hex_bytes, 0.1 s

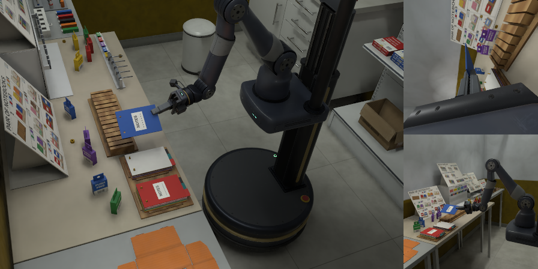R -100 1034 1219, -81 12 -57, -17 89 43, 2. Base. Camera 1182, 5 68 73, 100 -7 0

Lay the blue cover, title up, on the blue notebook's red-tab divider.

72983B8328448048E8FF9800800800
